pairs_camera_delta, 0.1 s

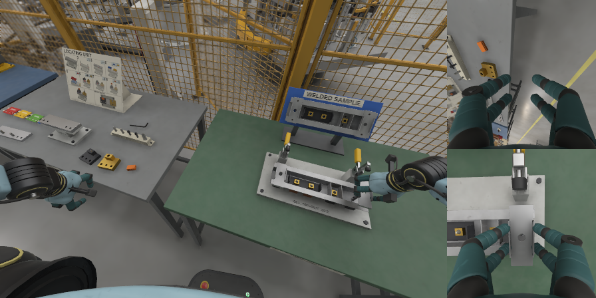R 492 144 605, 9 40 91, 94 27 -21, 34, tips 19 -25 130, 19 25 130, -19 25 131, -19 -25 130. L -456 135 556, -26 34 90, -19 90 -39, 32, tips 19 24 131, 19 -24 131, -19 -24 131, -19 24 131. Base. Camera 1506, 0 -63 -77

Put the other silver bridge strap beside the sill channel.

R: position x=+1 y=+2 z=+4 rotation rx=+0.4 ry=-0.5 rz=-0.8 grip=-15 thumb thumb_x=+0 thumb_y=+17 thumb_z=-5 index index_x=+0 index_y=-27 index_z=-11 middle middle_x=+0 middle_y=-29 middle_z=-12 ring ring_x=+0 ring_y=+28 ring_z=-11 | L: position x=+0 y=+0 z=+0 index index_x=+0 index_y=+0 index_z=+0 middle middle_x=+0 middle_y=+1 middle_z=-1 ring ring_x=+0 ring_y=+0 ring_z=-1 | base forward=+0 left=+0 turn_left=+0.0
